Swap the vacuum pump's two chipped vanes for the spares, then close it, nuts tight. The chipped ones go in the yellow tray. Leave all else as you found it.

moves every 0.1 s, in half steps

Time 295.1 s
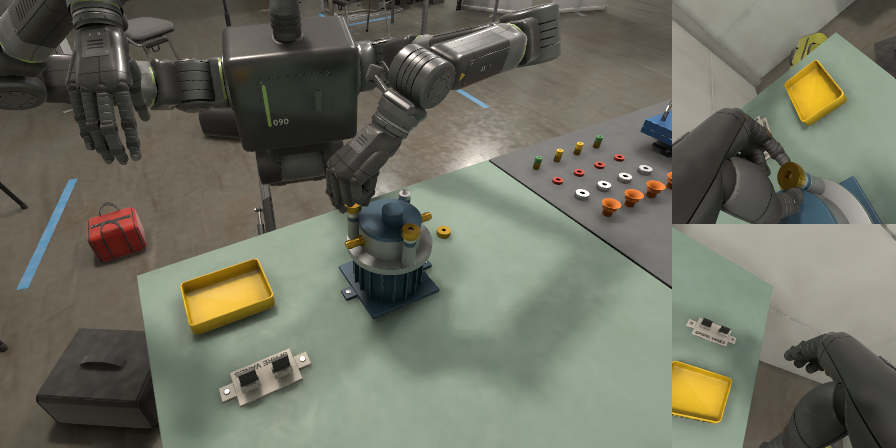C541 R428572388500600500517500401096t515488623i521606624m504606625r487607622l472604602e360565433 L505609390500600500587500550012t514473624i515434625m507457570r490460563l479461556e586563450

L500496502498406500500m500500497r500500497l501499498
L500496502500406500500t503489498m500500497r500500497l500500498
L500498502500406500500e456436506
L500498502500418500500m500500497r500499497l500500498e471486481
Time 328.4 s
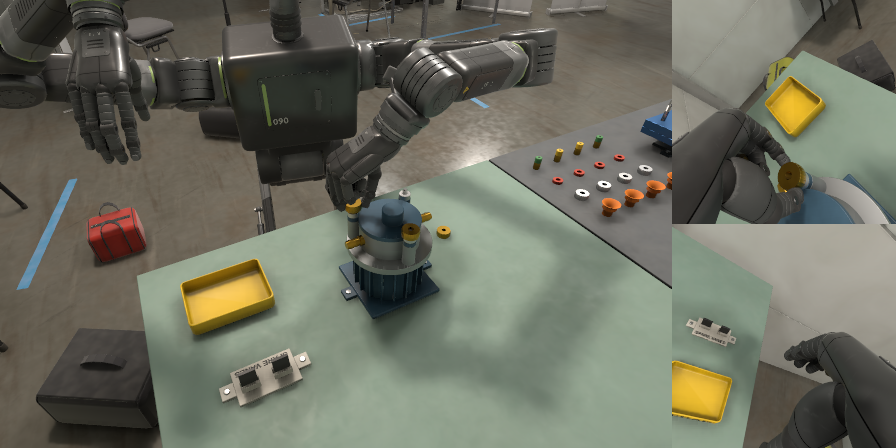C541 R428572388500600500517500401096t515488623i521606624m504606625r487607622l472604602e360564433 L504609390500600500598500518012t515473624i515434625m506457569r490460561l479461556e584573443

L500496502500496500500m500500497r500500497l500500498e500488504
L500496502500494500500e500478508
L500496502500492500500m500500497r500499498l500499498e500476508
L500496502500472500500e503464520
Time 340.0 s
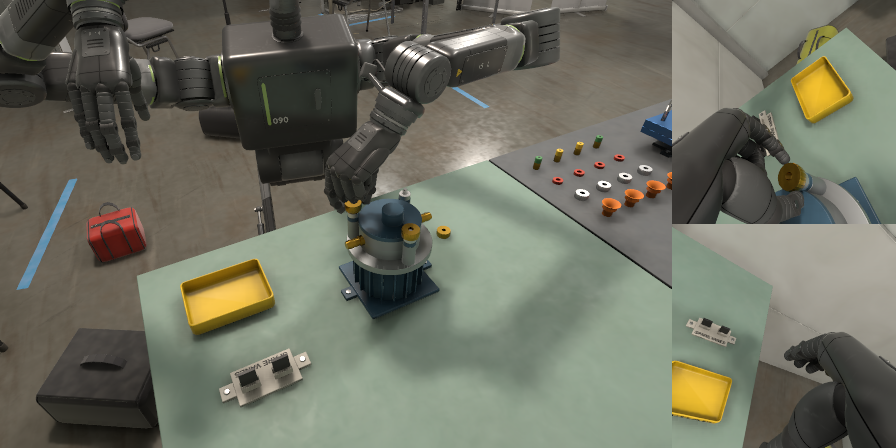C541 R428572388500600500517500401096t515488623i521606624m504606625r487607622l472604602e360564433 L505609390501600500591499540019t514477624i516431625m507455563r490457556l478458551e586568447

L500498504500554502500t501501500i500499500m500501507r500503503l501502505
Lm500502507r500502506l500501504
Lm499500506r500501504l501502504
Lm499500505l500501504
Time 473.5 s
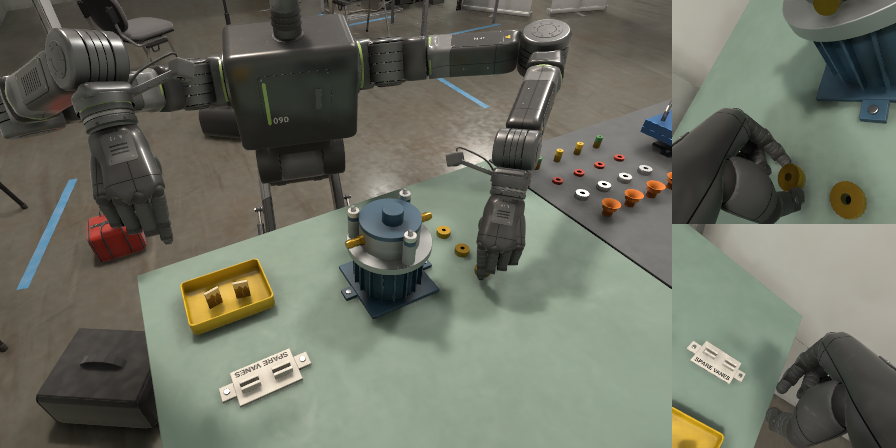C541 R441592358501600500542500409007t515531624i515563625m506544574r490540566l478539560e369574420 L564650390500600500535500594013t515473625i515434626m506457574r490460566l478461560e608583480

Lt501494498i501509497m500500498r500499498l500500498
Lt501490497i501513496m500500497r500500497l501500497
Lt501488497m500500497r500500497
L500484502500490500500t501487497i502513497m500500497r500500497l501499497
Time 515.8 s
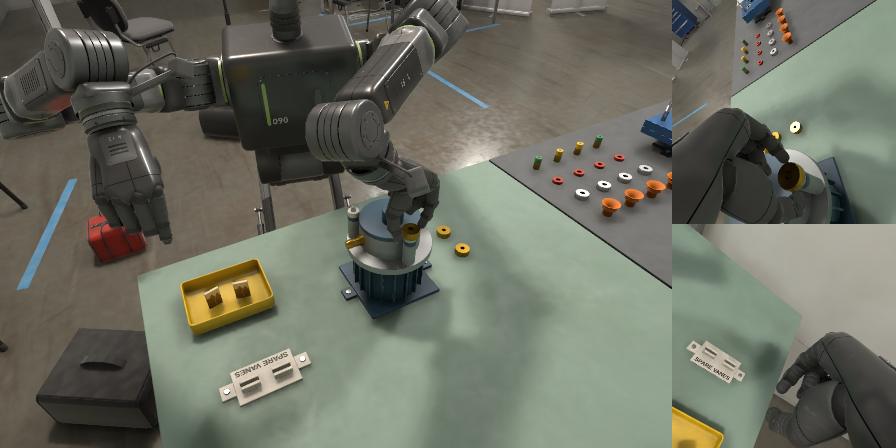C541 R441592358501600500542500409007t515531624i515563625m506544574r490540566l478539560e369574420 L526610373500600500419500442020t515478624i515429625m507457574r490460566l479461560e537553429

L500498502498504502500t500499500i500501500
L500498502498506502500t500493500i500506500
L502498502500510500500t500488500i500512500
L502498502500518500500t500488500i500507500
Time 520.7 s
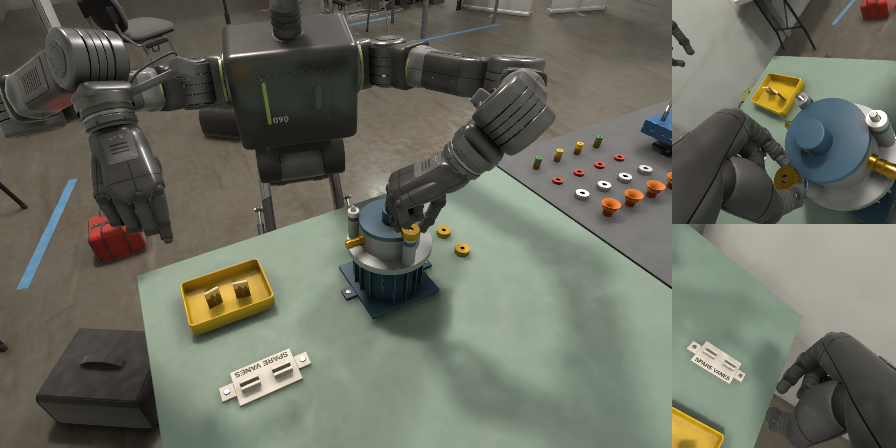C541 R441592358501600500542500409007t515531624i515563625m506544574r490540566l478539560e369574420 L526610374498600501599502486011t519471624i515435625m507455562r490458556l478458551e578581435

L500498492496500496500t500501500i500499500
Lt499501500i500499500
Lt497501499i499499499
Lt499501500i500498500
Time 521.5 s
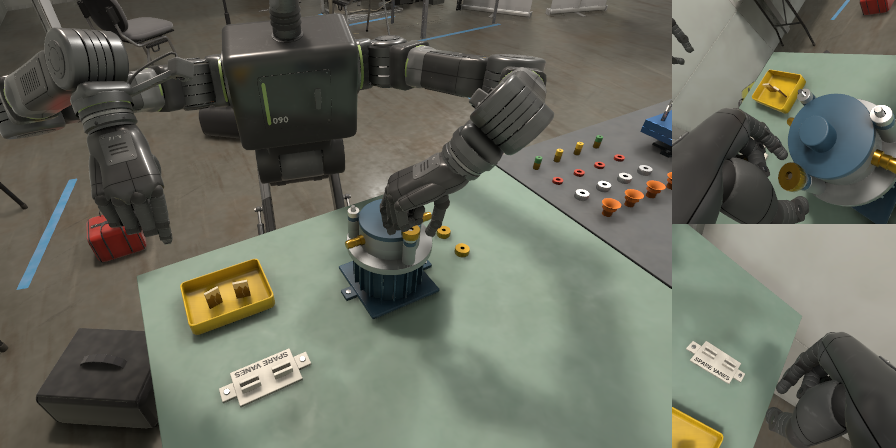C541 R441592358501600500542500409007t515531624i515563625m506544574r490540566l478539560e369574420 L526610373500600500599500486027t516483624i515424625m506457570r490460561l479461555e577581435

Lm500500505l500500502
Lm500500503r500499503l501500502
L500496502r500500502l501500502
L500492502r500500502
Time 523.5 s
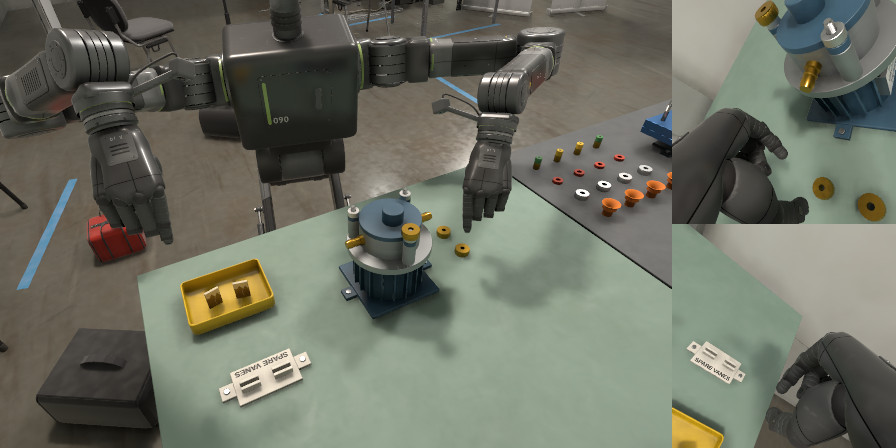C541 R441592358501600500542500409007t515531624i515563625m506544574r490540566l478539560e369574420 L559633403500600500535500594028t516483625i515424625m506457574r490460566l478461559e610588491

L498572504
L500538502
hold
hold
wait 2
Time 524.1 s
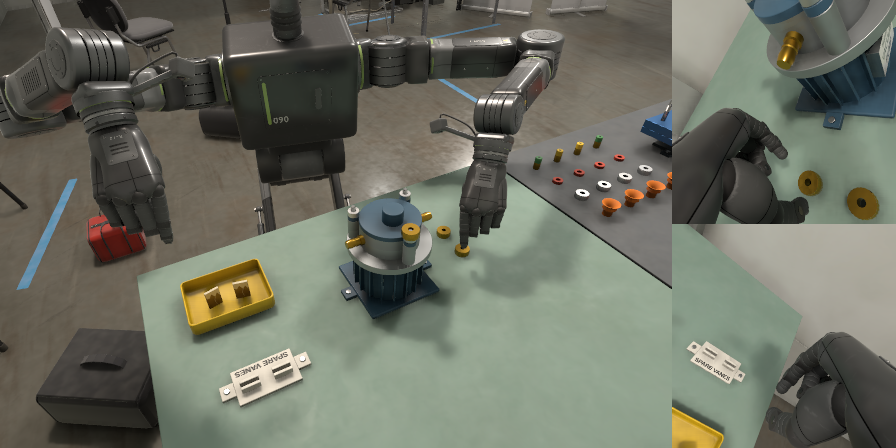C541 R441592358501600500542500409007t515531624i515563625m506544574r490540566l478539560e369574420 L559640403500600500534500594028t516483624i515424625m506457574r490460566l478461559e611590491

hold
L498496500
hold
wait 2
L498524502t499499500e500498498
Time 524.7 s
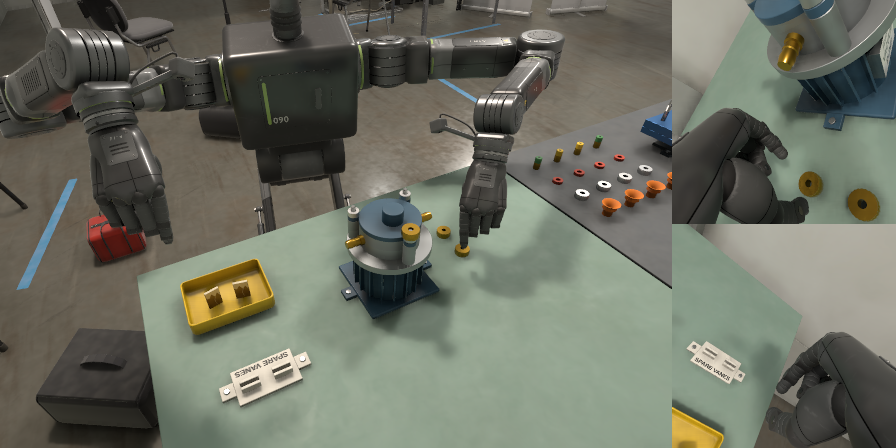C541 R441592358501600500542500409007t515531624i515563625m506544574r490540566l478539560e369574420 L559640403500600500535500594028t516483624i515424625m506457574r490460566l478461559e611590491

L496550502t500494499i501505499m500500499r500500499
L496556504t500498500i500502500m500499500r500501500
L496540504t500496500i500504500r500500499
L498518502t500490499i500510499m500500498r500500498l500499498
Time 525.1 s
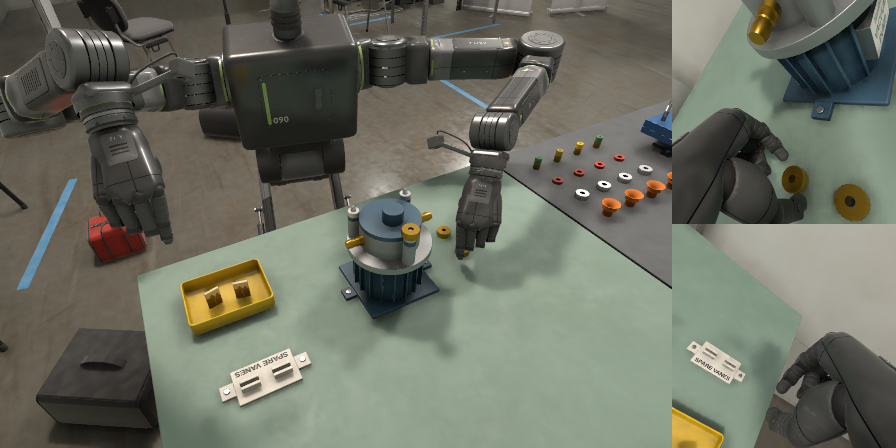C541 R441592358501600500542500409007t515531624i515563625m506544574r490540566l478539560e369574420 L558649403500600500535500594023t515480624i515427625m506456574r490460566l479461559e610591490

Lt500498500i500502500m500501500r500499500l501500500
Lt500503500i500497500m500500501r500500501
L500498502t500506501l500500501
hold
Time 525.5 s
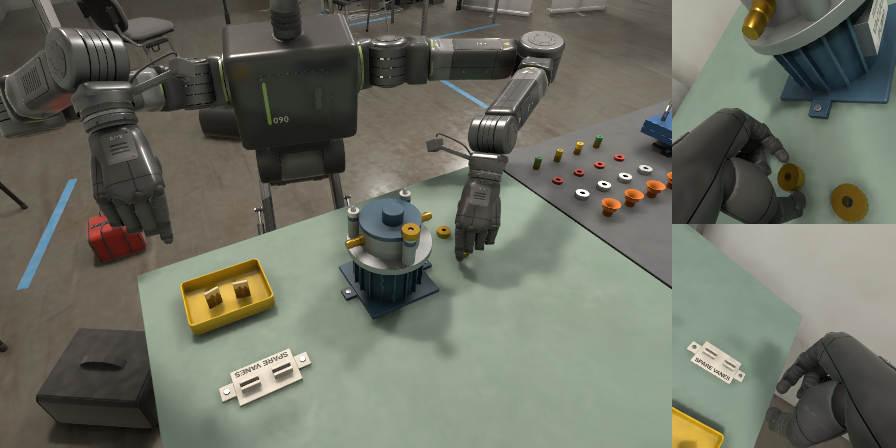C541 R441592358501600500542500409007t515531624i515563625m506544574r490540566l478539560e369574420 L558650403500600500535500594021t515479624i516428625m506456574r490460566l479461559e610592490

Lt500501500
Lt500495500i500501501
Lt500490500i500507501
Lt500487500i500511500
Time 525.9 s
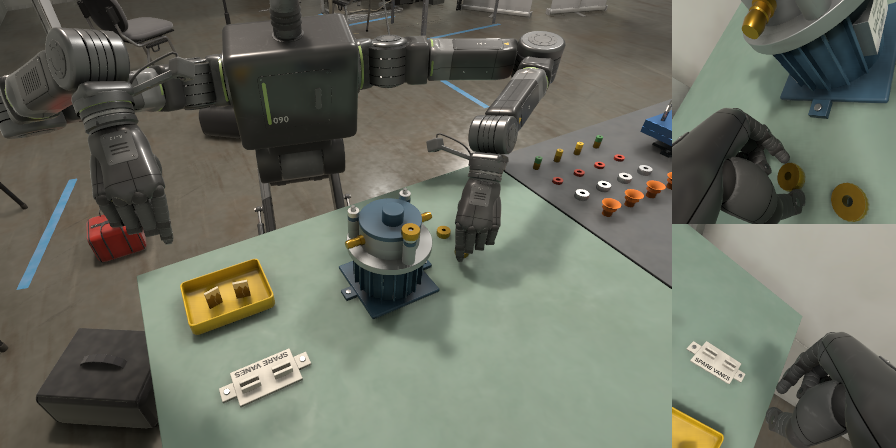C541 R441592358501600500542500409007t515531624i515563625m506544574r490540566l478539560e369574420 L558650403500600500535500594015t515473625i515431626m506456575r490460566l478461559e610592490

Lt500497499i500506499
Lt500495498i500506498m500500499r500500499l501500499
Lt501490497i501510497m500500497r500500497l501500497
L498494502500498500500t501487497i501511497
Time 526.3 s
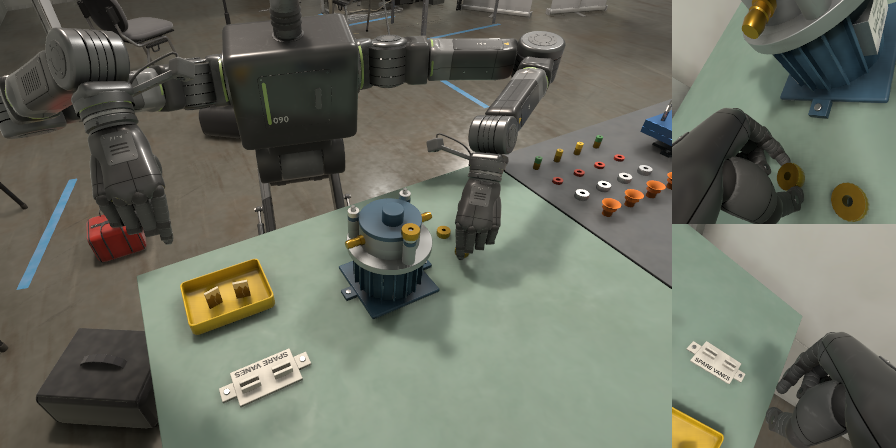C541 R441592358501600500542500409007t515531624i515563625m506544574r490540566l478539560e369574420 L558650403500600500534500594012t515472624i515433625m506456573r490460564l479461557e610592490

L498474502500486500500m500500497r500500497l501500497
L498448502500470500500m500500497r500500497
L498416500500448500500m500500497l500500498
L498394502500434500500m500500497r500500497l500500498
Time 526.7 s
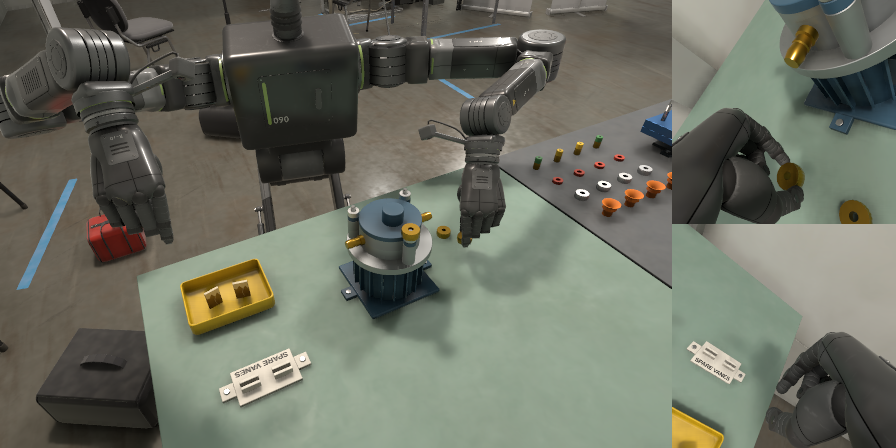C541 R441592358500600500542500409007t515531624i515563625m506544574r490540566l478539560e369574420 L558639403500600500510500599012t515472624i515433625m507456569r490460561l479461555e610590490

L498382500500424500500e492456458
L498376502500422500500m500500497r500499497l500499498
L498374500500420498500
L492378500502418498500m500500497l500499498
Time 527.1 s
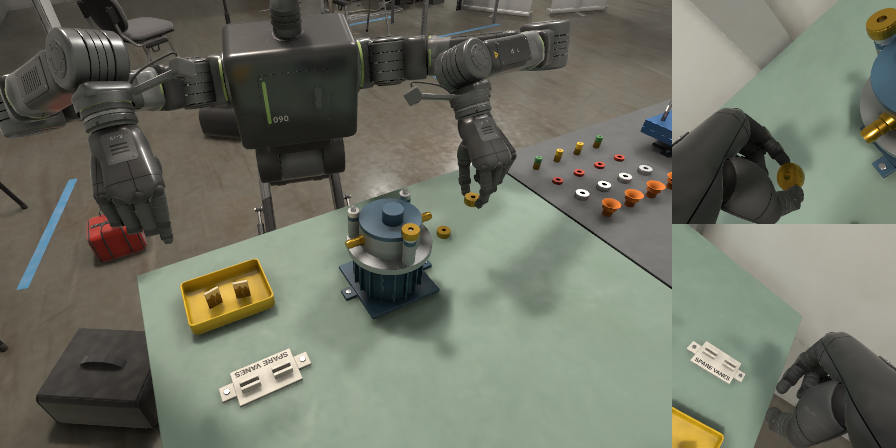C541 R441592358500600500542500409007t515531624i515563625m506544574r490540566l478539560e369573420 L558615403499600499458500591012t515472624i515433625m507456566r490459558l479460552e608581480

L468390493502410498500m500500497r500499499e440410390
L440406488502404500500e410374386
L409440480502406498500e378356389
L391468476502410498500t500488497m500499499r499499499l500499499e352358402
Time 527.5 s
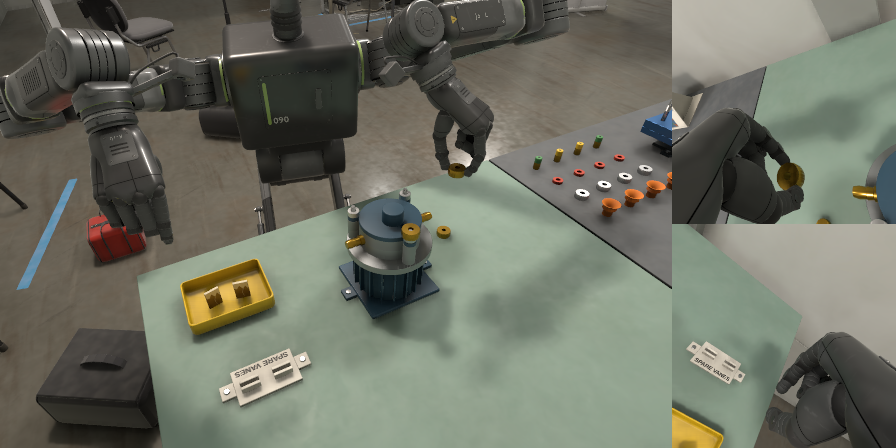C541 R441592358500600500542500409007t515531624i515563625m506544574r490540566l478539560e369574420 L545600400499600500413499549012t515472624i515433625m507456563r490458557l478459551e592559460

L383492473502416498500e335384412
L383494471500418498500e327408427
L385498472500420500500e324436439
L385496472498420500500e326462447
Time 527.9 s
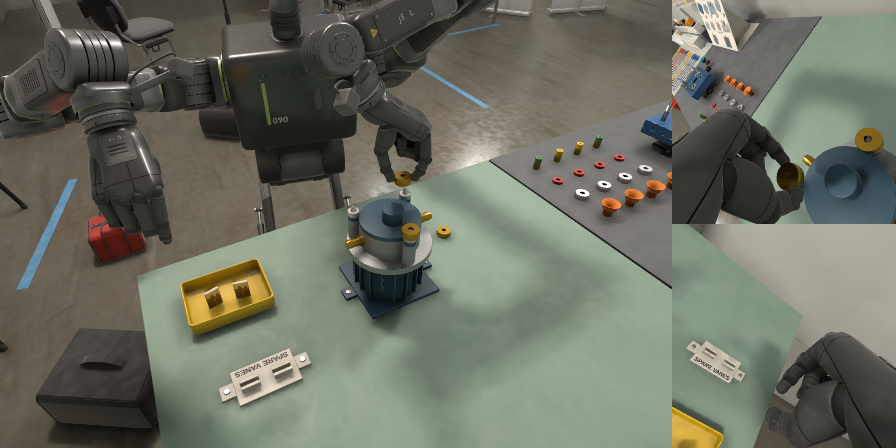C541 R441592358501600500542500409007t515531624i515563625m506544574r490540566l478539560e369574420 L522600394500600500400500495012t515471624i515433625m507455562r490458556l478458551e559540445

L389498474498424500500e340492452
L399502476498432500500e372526449
L431520483500452502500e428544453
L468532493500478502500e479544463
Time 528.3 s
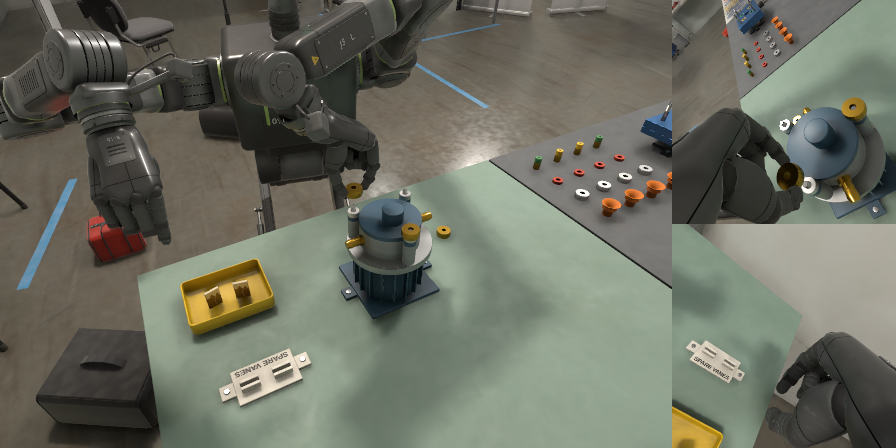C541 R440592357501600500542500409007t515531624i515563625m506544574r490540566l478539560e369574420 L504602390501600500410501455012t515471624i515433625m507455562r490458556l478458551e533542436

L496526500500494502500
L502510504
hold
hold
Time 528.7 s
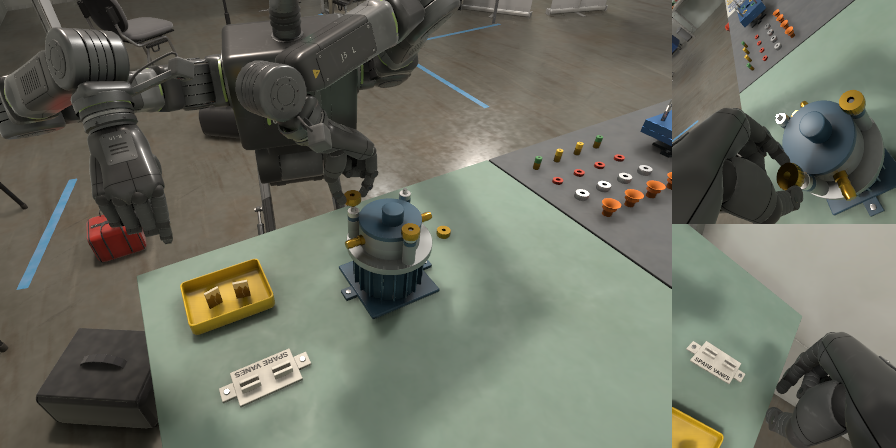C541 R441592358501600500542500409007t515531624i515563625m506544574r490540566l478539560e369574420 L504605390500600500411500455012t515471624i515433625m507455562r490458556l478458551e534545434

hold
hold
L504498502
L506500504
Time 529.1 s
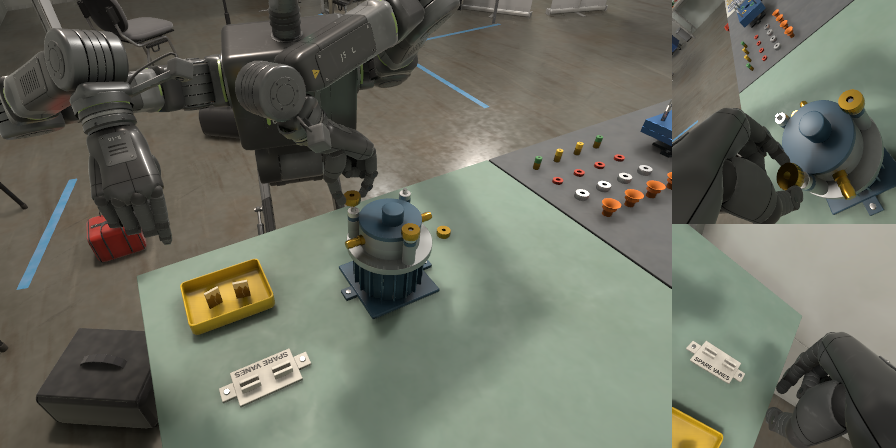C541 R441592358501600500542500409007t515531624i515563625m506544574r490540566l478539560e369574420 L504605390500600500411500455012t515471624i515433625m507455562r490458556l478458551e534545434

hold
L504498502
hold
hold
hold
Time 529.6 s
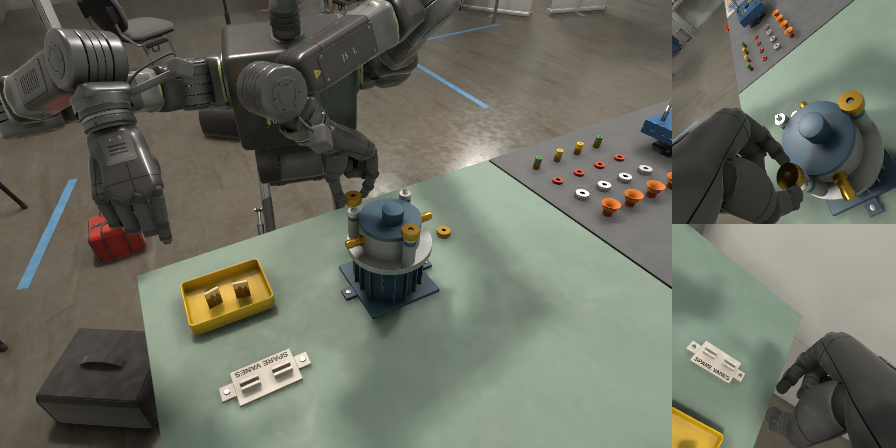C541 R441592358501600500542500409007t515531624i515563625m506544574r490540566l478539560e369574420 L505605390500600500411500455012t515471624i515433625m507455562r490458556l478458551e534545434

L502504504
L502508504
L502508502
hold
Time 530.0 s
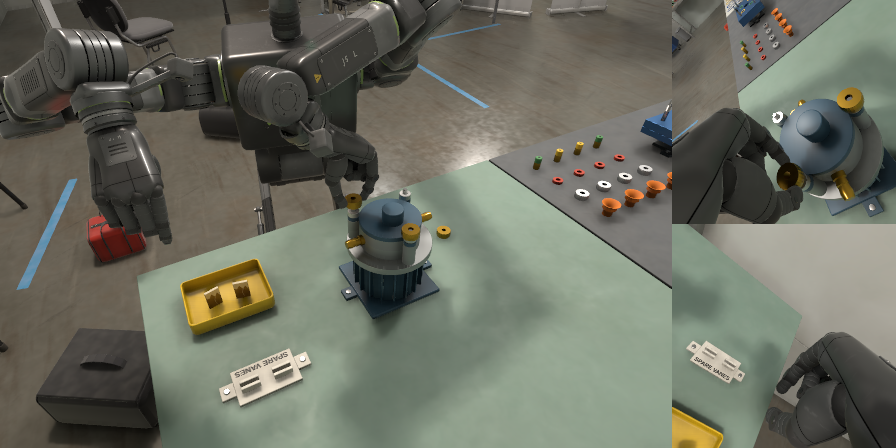C541 R441592358501600500542500409007t515531624i515563625m506544574r490540566l478539560e369574420 L505607390500600500411500455012t515471624i515433625m507455562r490458556l478458551e534546433

hold
hold
hold
hold
L502496504
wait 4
L502502502
L502506502
L502508502
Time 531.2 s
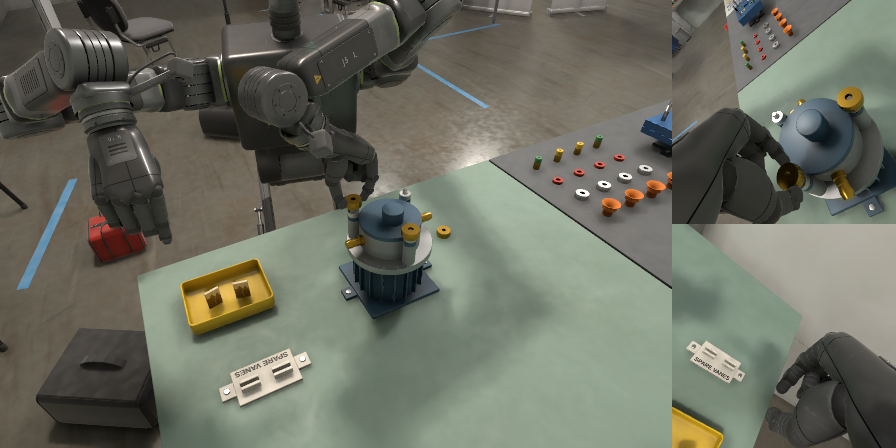C541 R441592358501600500542500409007t515531624i515563625m506544574r490540566l478539560e369574420 L505607390500600500411500455012t515471624i515433625m507455562r490458556l478458551e535546433

L502508502
hold
hold
hold
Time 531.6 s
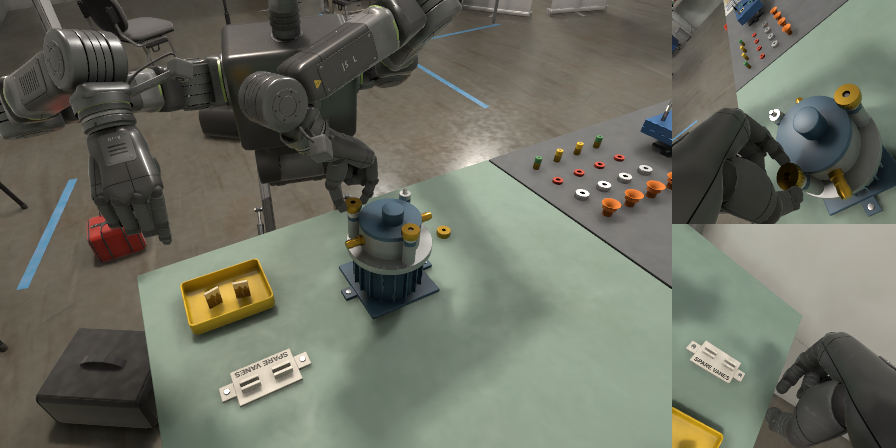C541 R441592358501600500542500409007t515531624i515563625m506544574r490540566l478539560e369574420 L505608390500600500411500455012t515472624i515433625m507455562r490458556l478458551e535546433

L502498504500508500500
L502498502500522500500e490482512
L502498502500556500500
L502498504500592500500e523462531
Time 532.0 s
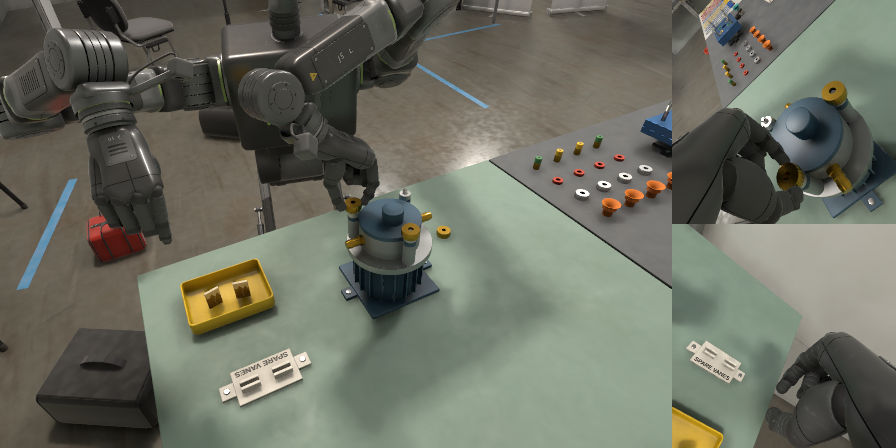C541 R441592358501600500542500409007t515531624i515563625m506544574r490540566l478539560e369574420 L504608390500600500402500478012t515472624i515433625m507455562r490458556l478458551e534543435

L502498502500614500500
L502498502500618500500
L502500502500618500500
L502498502498618502500
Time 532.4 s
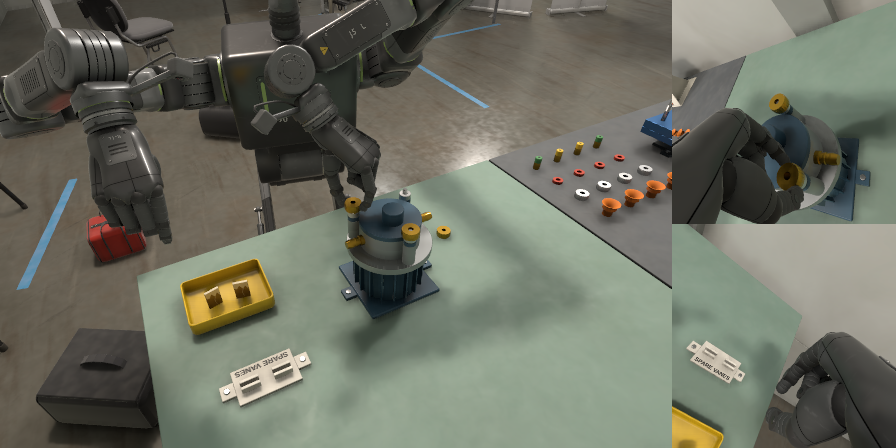C541 R441592358501600500542500409007t515531624i515563625m506544574r490540566l478539560e369573420 L504609390500600501416500555012t515472624i515434625m507455562r490458556l478458551e547539441

L502498502498618502500
L502498502500618500500
L502498500500618500500e609542534
L502498500500618502500
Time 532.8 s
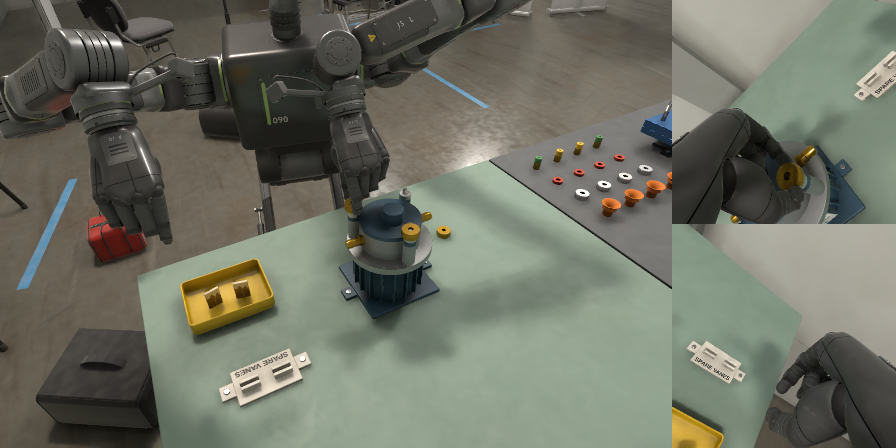C541 R441592358501600500542500409007t515531624i515563625m506544574r490540566l478539560e369574420 L504609390501600501482499598012t515472624i515434625m507455562r490458556l478458551e568544447

L502498502498612502500
L502498500498606502500e579564523
L500498500500602502500t499488497i502510498r500499500
L500498500500600502500e544580494
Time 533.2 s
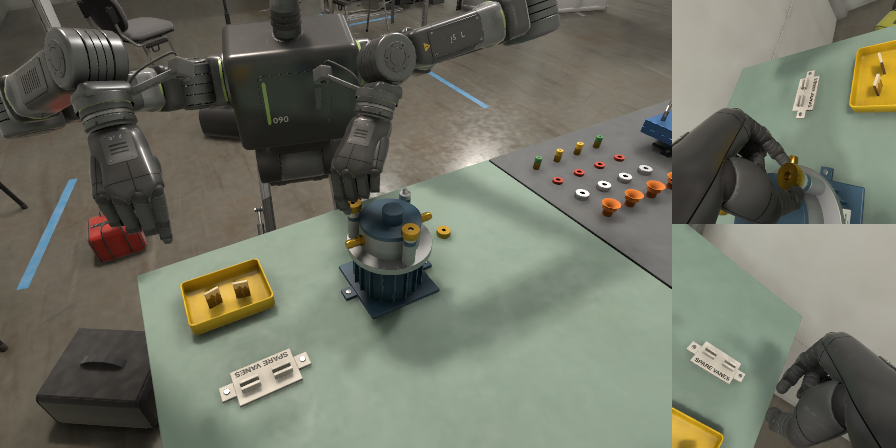C541 R441592358501600500542500409007t515531624i515563625m506544574r490540566l478539560e369574420 L504608390501600500552499586012t515472624i515434625m507455562r490457556l478458551e584556452

L500498500500598502500e533610471
L500498500500602502500e514628455
L500500500502608502500
L500498500502612502500
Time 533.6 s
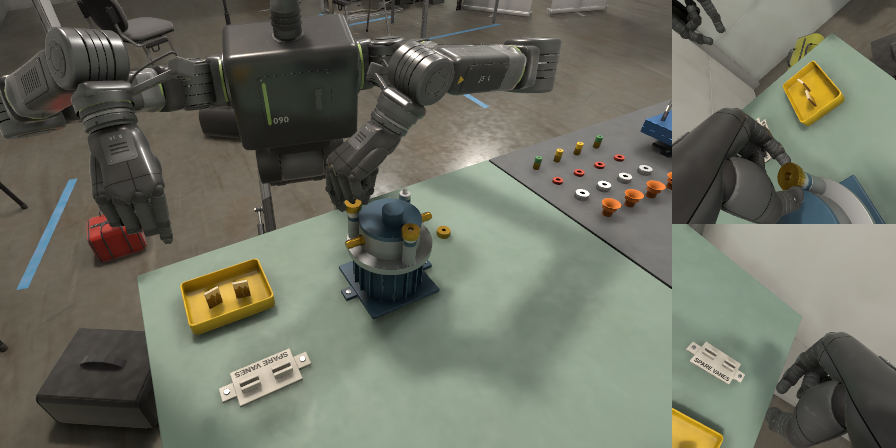C541 R441592358501600500542500409007t515531624i515563625m506544574r490540566l478539560e369574420 L505609390501600499595499532013t515472625i516434625m507455562r490457556l478458551e587576445

L500500502502616502500
L500500500502618500500
L498500502502610500500e420508439
L498498502502572500500
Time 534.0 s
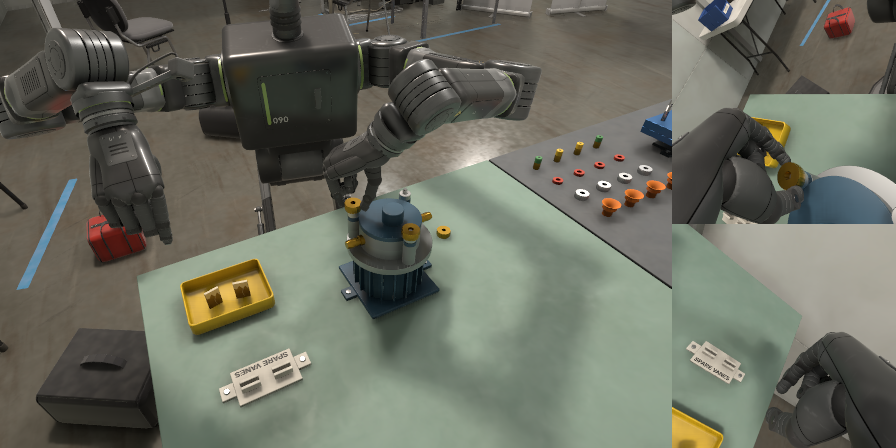C541 R441592357501600500542500409007t515531624i515563625m506544574r490540566l478539560e369574420 L505609390500600499591499458012t515472625i516434626m507455562r490457556l478458551e575583433

hold
hold
L500498502502500500500
hold
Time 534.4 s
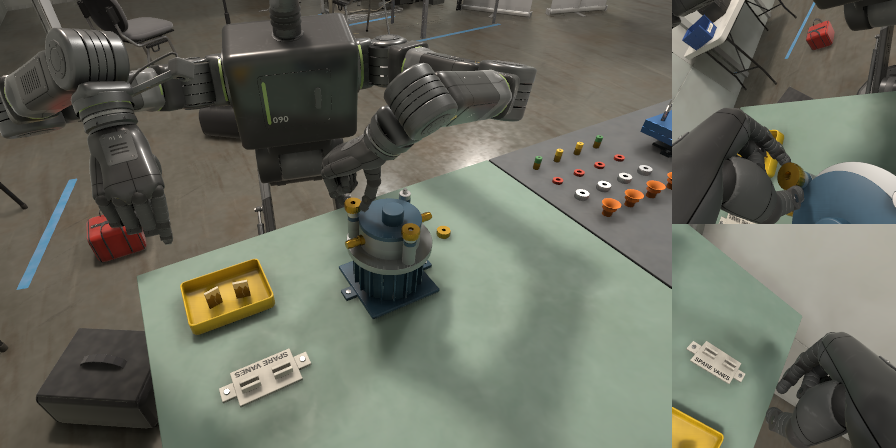C541 R441592358501600500542500409007t515531624i515563625m506544574r490540566l478539560e369573420 L505609390500600499588500453012t515472625i516434626m507455562r490457556l478458551e572582432

hold
L498498502502496500500t499494499i500505499
L498498502500488500500t500501500i500499500
L500498502500458500500
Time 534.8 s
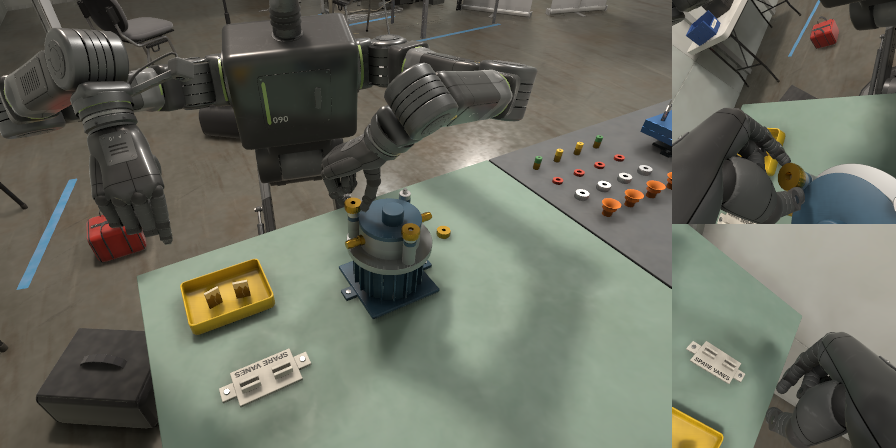C541 R441592358501600500542500409007t515531624i515563625m506544574r490540566l478539560e369573420 L504609390500600500591500458015t515474625i515433626m507455562r490457556l478458551e572582432

L500500502500420500500t500501500i500498500e558492542
L502498502500392500500t500501500i500497500
L502498504500384502500t500502500i500496500e566464565
L500496504498386502500t500503500
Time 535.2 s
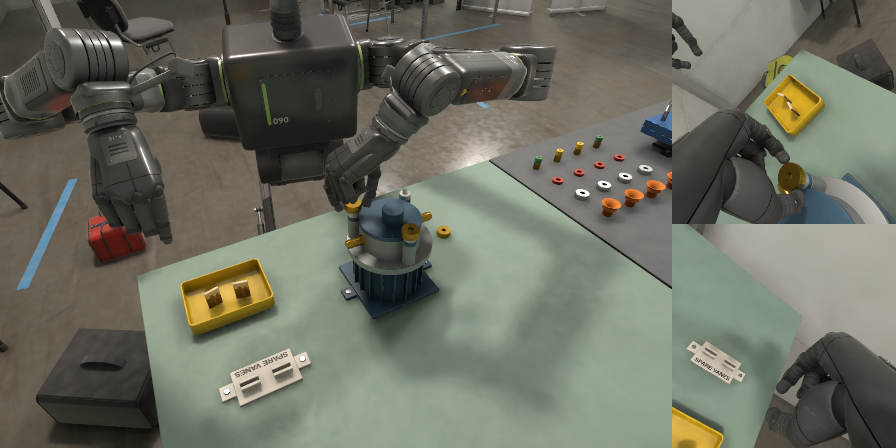C541 R441592358501600500542500409007t515531624i515563625m506544574r490540566l478539560e369574420 L505609390501600500596499528019t515476625i515429626m507455562r490457556l478458551e584578441

L500496504498394502500m500501502r500501501l500501501e530436551
L500498502498400502500m500501506r500500503
L500498502500400502500r500501504l500501504
L500498502500400500500m500500506r500503504
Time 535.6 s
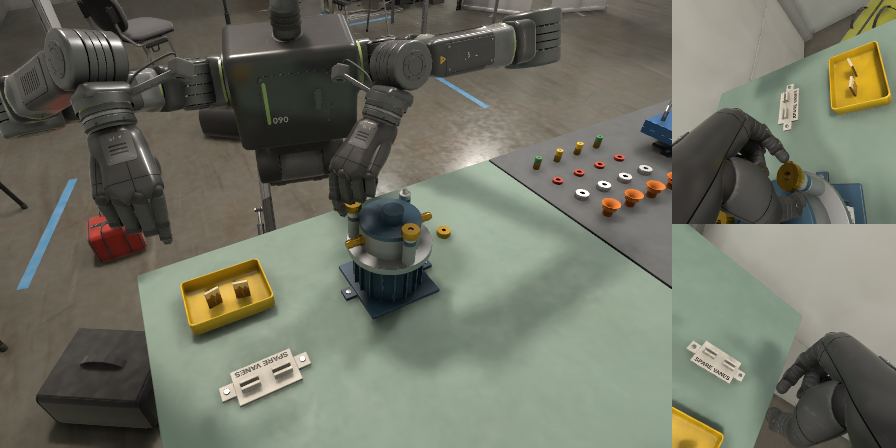C541 R441592358501600500542500409007t515531624i515563625m506544574r490540566l478539560e369574420 L504609390500600500556500583021t515478625i515428626m507456568r490458560l478460553e587567449

L500496502500398500500m500500506r500503504l501501506
L500496502500392500500r500502504e439434480
L500498502500386500500r500500502l501501504
L500498502500382500500m499500501r500500502
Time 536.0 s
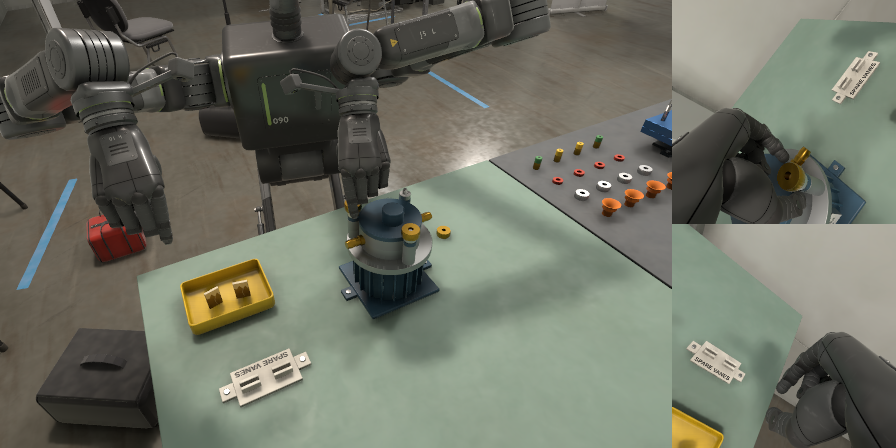C541 R441592358501600500542500409007t515531624i515563625m506544574r490540566l478539560e369574420 L505609390499600500486500599021t515478625i515428626m507456573r490461564l479461559e577554446

L500498502500382498500e393444462
L500498502500382498500m500500501r500499502e385448466
L500496502500380498500
L500498504500380500500e395488464
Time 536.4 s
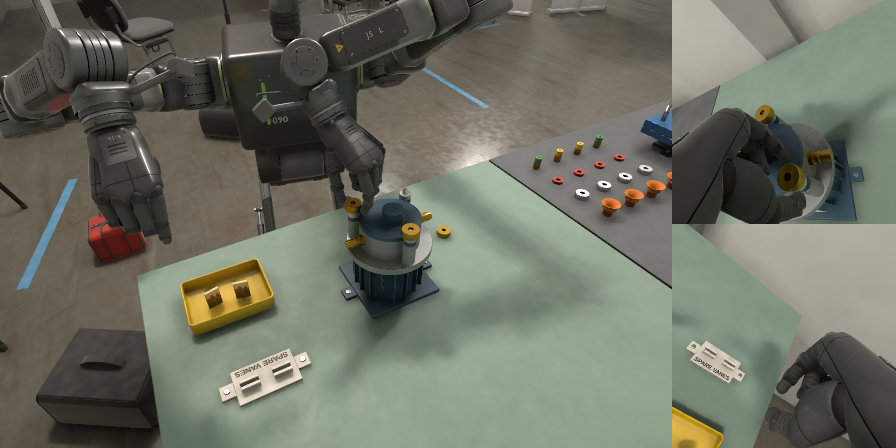C541 R441592358501600500542500409007t515531624i515563625m506544574r490540566l478539560e369574420 L504608390500600499426500567021t515478625i516428626m506456574r490460566l479461559e557545440

L500500504502380500500e399490472
L502500504502380500500e401488482
L500496504502382500500e408492486
L500498504500384500500
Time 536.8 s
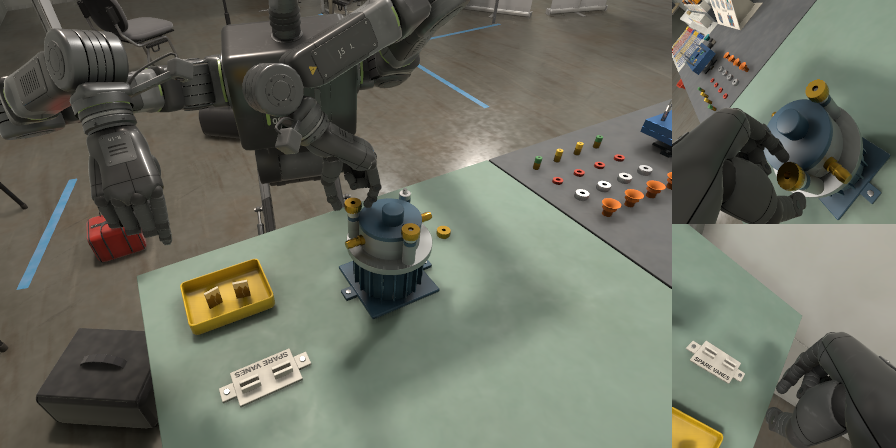C541 R441592358501600500542500409007t515531624i515563625m506544574r490540566l478539560e369574420 L504609390500600500402500482021t515478625i516428626m506456574r490460566l479461559e538543436

L500496502500414500500
L504500502500458500500
hold
L502498504500500500500
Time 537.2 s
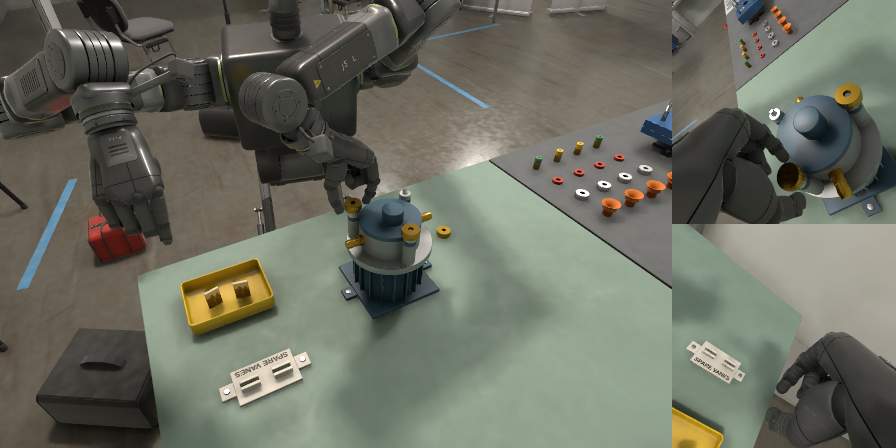C541 R441592357501600500542500409007t515531624i515563625m506544574r490540566l478539560e369574420 L505609390500600500411500454021t515478625i516428626m506456574r490460566l479461559e534546433

hold
Lt500494500i499504500
L502498502500504500500t500493500i500510500
L502498502500508500500t500493500i500512500
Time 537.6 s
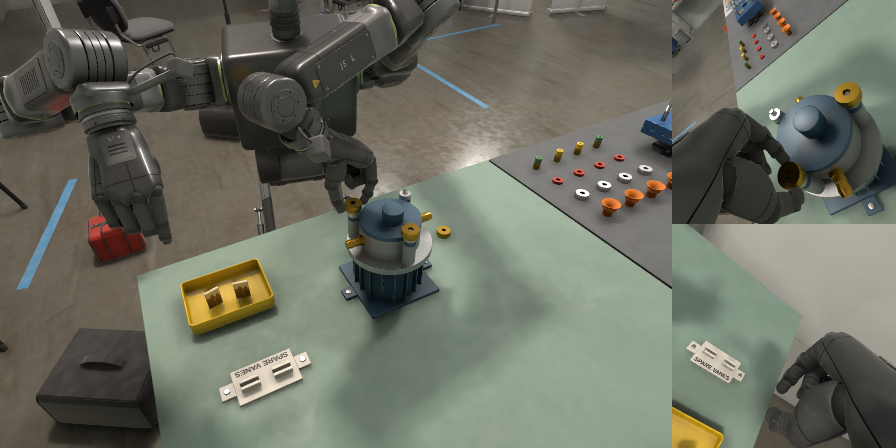C541 R441592358501600500542500409007t515531624i515563625m506544574r490540566l478539560e369574420 L504609390500600500410500456013t515473625i515433626m506456574r490460566l479461559e534546433

L502498502500510500500t500494499i500501499
L500498502500524502500i501505498e498486510
L500498502500560502500t501490497i502510497m500500497r500500498l500500498e505468524
L502498502500596500500t500488496i502515496r500500497l501500497
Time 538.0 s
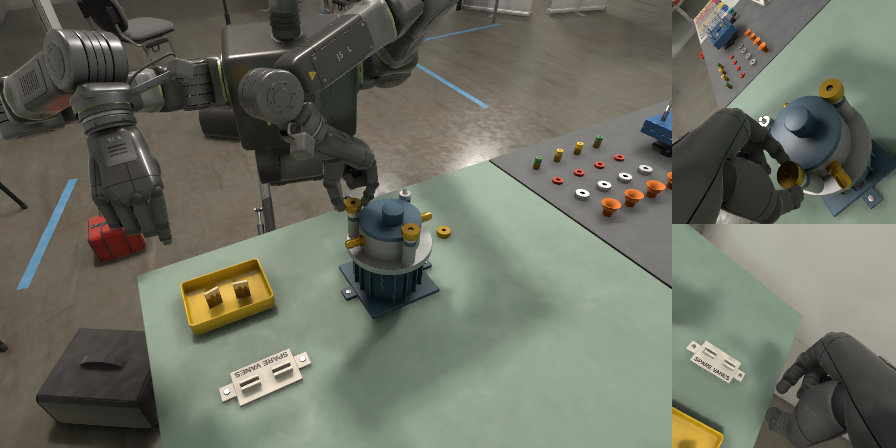C541 R441592357501600500542500409007t515531624i515563625m506544574r490540566l478539560e369574420 L504609390500600500402500482012t515471625i515432626m507456573r490460565l479461558e534543436

L502498502500616500500m500500497r500500497
L502498502500618500500m500500497r500500497l501499497
L502496502498618500500m500500497r500500497
L502496502498616500500t501489497i502513497m500500497r500500497l500500498
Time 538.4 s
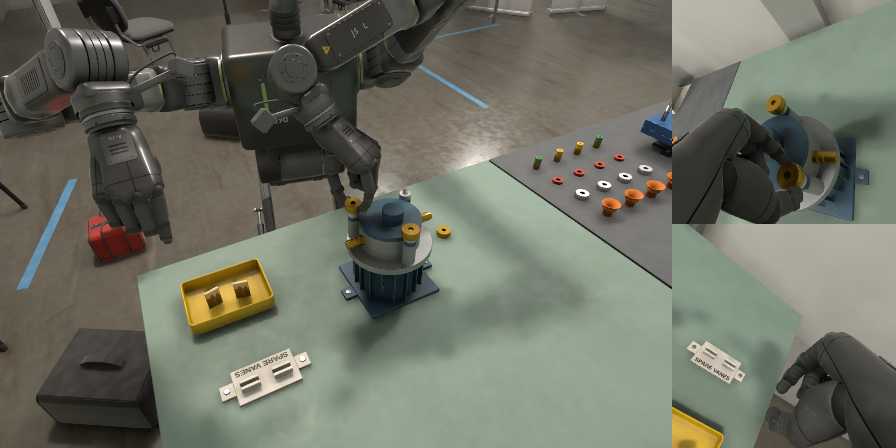C541 R441592358501600500542500409007t515531624i515563625m506544574r490540566l478539560e369574420 L504609390500600500419500559012t515472624i515434625m507456569r490460561l479460555e548539442

L500496502500616502500t501488497m500500497r500500497l500500498
L500498502500618502500e611532532
L500498502500618500500m500500497r500499497l500499498
L500496502500616500500
